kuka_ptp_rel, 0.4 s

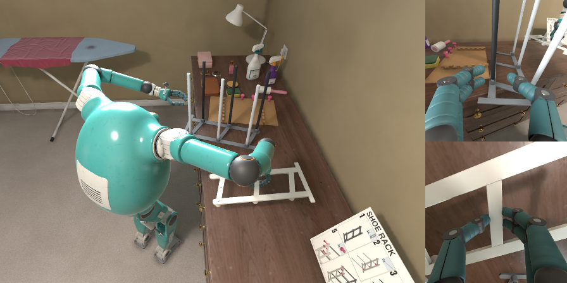R joints 87 123 -102 119 97 -67 -102, 241 -535 108, -10 -5 -99, -38 92 -1, 16, tips 0 -17 144, 12 16 147, -12 16 146. L joints 67 70 -78 101 14 25 147, 509 91 148, 31 -93 -21, -95 -32 1, 38, tips 0 28 145, 12 -27 147, -12 -27 146. Torso joints 468. Base. Camera -471 -692 1105, 60 34 -72, 53 -84 4

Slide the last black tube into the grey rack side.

R: PTP_REL {A1 0.01, A2 0.03, A3 0.03, A4 0.07, A5 -0.02, A6 -0.03, A7 0.05}
R: GRIP(1.4)
L: PTP_REL {A1 8.10, A2 -6.95, A3 -5.85, A4 -6.91, A5 -2.84, A6 0.78, A7 5.35}
